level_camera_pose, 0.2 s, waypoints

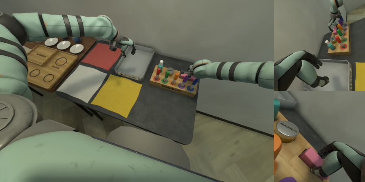R 317 573 433, -1 100 0, 35 0 94, 26, tips 12 19 104, 17 58 105, 4 58 105. L -51 435 486, 0 100 0, -87 0 -48, 34, tips 12 -16 104, 17 -63 105, 3 -62 105. Base. Head 17 57. Camera 638, -1 87 50, 100 2 0
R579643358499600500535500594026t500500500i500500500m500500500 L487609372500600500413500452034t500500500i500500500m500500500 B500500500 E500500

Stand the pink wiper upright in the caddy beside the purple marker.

R579643358499600500535500594019t500502500i500499500m500500499 L487609372500600500412500452035t500501500i500499500m500499500 B500501500
